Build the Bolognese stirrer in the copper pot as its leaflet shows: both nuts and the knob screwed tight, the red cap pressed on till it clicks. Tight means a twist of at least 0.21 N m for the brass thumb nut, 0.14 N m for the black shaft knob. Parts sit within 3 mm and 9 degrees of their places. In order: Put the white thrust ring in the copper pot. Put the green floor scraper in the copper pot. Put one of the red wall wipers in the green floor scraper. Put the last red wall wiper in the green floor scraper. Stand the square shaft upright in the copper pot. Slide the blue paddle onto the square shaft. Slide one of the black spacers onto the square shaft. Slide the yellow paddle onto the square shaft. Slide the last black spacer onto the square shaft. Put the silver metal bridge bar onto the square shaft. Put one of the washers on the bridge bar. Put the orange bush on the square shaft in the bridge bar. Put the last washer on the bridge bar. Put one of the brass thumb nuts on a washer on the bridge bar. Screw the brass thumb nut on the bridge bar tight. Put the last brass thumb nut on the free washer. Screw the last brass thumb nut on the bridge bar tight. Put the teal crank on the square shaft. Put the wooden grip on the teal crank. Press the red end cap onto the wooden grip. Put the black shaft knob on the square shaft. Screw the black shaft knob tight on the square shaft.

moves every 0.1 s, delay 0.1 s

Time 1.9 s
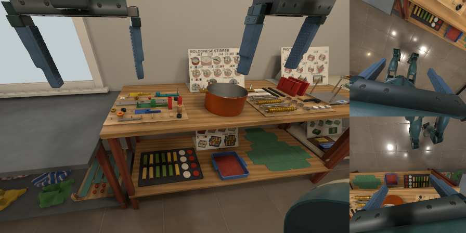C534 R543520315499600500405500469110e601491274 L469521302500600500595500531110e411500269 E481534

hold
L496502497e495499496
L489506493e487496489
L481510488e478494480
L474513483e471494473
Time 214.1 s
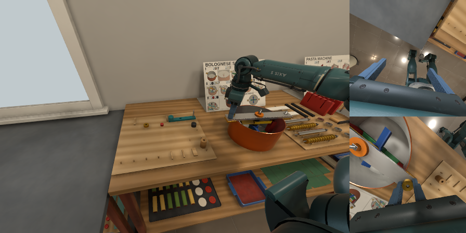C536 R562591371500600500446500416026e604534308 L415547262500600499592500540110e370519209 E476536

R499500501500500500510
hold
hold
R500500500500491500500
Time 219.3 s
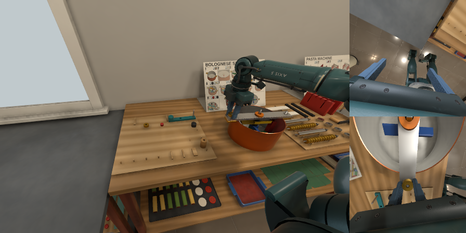C536 R562591371499600500522500402026e604534308 L415547262500600499592500540110e370519209 E476536

R499500501499560499500e498496501
R499500501499551499500
R499500500500529500500
R500500500500510500500
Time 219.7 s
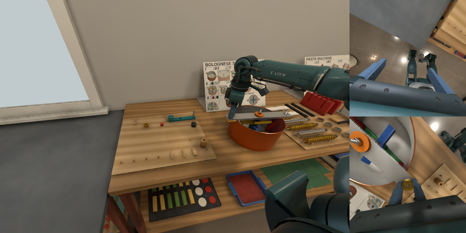C536 R562591371500600500449500414026e604533308 L415547262500600499592500540110e370519209 E476536

hold
hold
R499500501500500500515
R499500500500500500510
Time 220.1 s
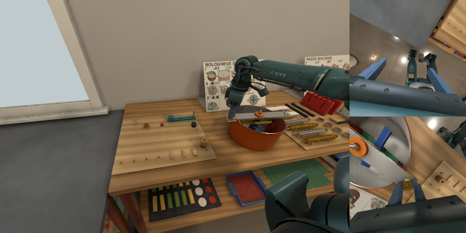C536 R562591371500600500446500416027e604533308 L415547262500600499592500540110e370519209 E476536

R500500500
hold
R501500500500492500500
R500500500500472500500
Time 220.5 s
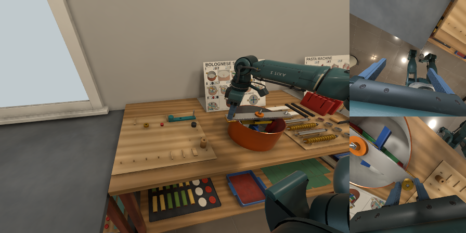C536 R562591371500600500447500415036e604533308 L415547262500600499592500540110e370519209 E476536

R501500499500455500500
R501500499500447500500
R500500500500446501500e500498500
R500500500500446501500
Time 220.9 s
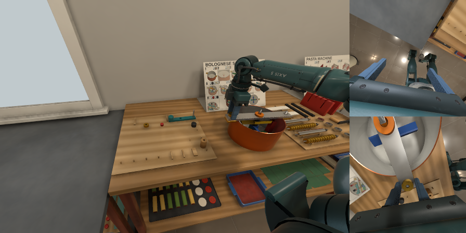C536 R562591370500600500508500400036e604534308 L415547262500600499592500540110e370519209 E476536

R500499501500446500500
R500500500500446500500
R500500500500446500500
R500500500500446501500
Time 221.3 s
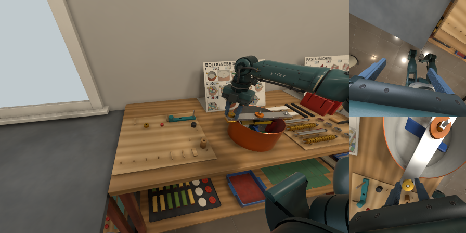C536 R562591371500600500576500435036e604535308 L415548262500600499592500540110e370519209 E476536

R500500500500446501500e499498501
R500500500500446500500
R500500500500454500481
R500500500500474500500
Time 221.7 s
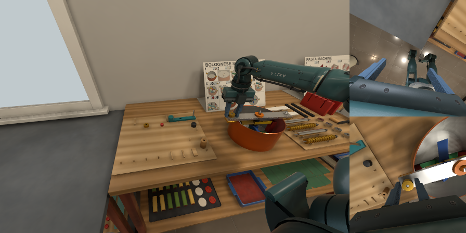C536 R562591371500600500600500507036e604534308 L415548262500600499592500540110e370519209 E476536

hold
hold
hold
hold
R500500500500507500500
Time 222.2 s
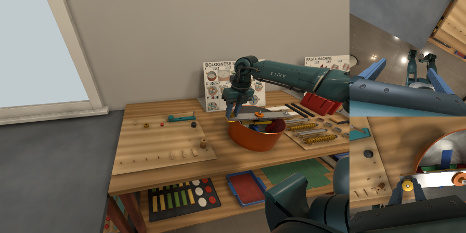C536 R562591371500600500598500521026e604535308 L415548262500600499592500540110e370519209 E476536

R500500500500523500500
R500500500500537500500
R500500500500543500500
R500500500500541500500
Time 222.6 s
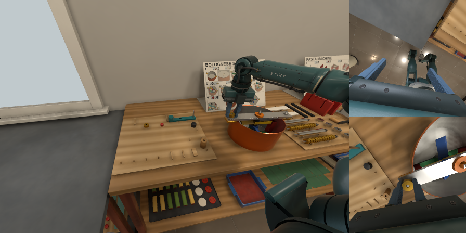C536 R562591371500600500599500484026e604535308 L415548262500600499592500540110e370519209 E476536

R500500500500531500500e499498501
R500500500500523500500
R500500500500520499500
R500500500500518499500
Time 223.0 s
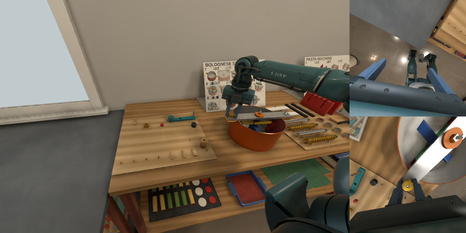C536 R562591371499600500583500445026e604535308 L415548262500600499592500540110e370519209 E476536

R500500500500513500500
R500500500500496500500
hold
hold
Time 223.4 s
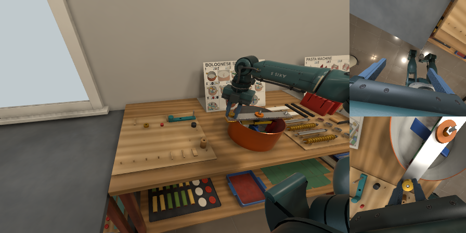C536 R562591371500600500579500439026e604535308 L415548262500600499592500540110e370519209 E476536

hold
hold
R500500500500506500500
R501500499500512500500
R501500499500511500500
